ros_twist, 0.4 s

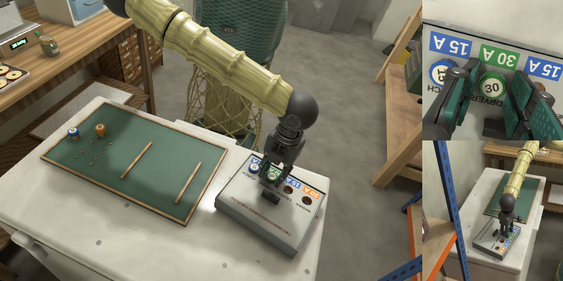R 713 249 79, -1 0 -100, 40 92 0, 38. Base. Camera 1206 153 694, -67 -12 -73, -24 97 7

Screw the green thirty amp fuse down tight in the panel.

twist: {linear: {x: 0.001, y: 0.000, z: 0.000}, angular: {x: 0.00, y: -0.01, z: 1.92}}
gripper: {position: 0.038}
cmd_vel: {linear: {x: 0.000, y: 0.000}, angular: {z: 0.000}}
